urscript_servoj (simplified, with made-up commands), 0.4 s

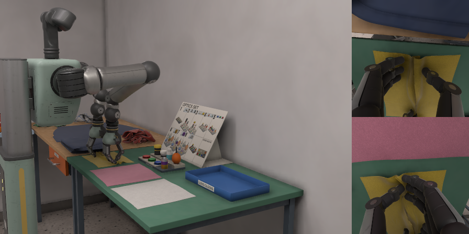R joints 98 -1 -117 115 -61 -3 23, 332 38 18, -2 1 -100, -100 1 2, 0, tips 0 -21 143, 23 -8 143, 0 -3 144, -23 -8 142. L joints 96 47 -122 136 -67 -17 -6, 326 217 17, -1 1 -100, 100 -1 -1, 38, tips 0 35 144, 23 -21 145, 0 -21 145, -23 -28 145. Torso joints 715. Base. Camera -375 -1784 566, 50 85 -17, 86 -51 0
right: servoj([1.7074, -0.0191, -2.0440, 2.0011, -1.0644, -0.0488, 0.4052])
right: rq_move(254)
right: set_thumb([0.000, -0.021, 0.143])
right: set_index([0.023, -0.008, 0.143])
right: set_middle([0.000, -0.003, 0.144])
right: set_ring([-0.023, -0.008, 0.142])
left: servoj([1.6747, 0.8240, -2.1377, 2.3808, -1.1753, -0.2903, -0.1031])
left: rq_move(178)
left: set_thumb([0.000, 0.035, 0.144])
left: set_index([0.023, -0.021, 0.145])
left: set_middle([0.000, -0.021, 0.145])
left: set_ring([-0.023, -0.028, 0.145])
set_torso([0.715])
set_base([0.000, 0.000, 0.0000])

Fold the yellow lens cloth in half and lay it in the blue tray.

right: servoj([1.7057, -0.0192, -2.0458, 1.9994, -1.0639, -0.0497, 0.4042])
right: rq_move(255)
right: set_thumb([0.000, -0.010, 0.138])
right: set_index([0.023, -0.010, 0.141])
right: set_middle([0.000, -0.011, 0.141])
right: set_ring([-0.023, -0.011, 0.140])
left: servoj([1.6711, 0.8262, -2.1398, 2.3796, -1.1729, -0.2924, -0.1069])
left: rq_move(254)
left: set_thumb([0.000, 0.012, 0.139])
left: set_index([0.023, -0.003, 0.142])
left: set_middle([0.000, -0.004, 0.142])
left: set_ring([-0.023, -0.010, 0.143])
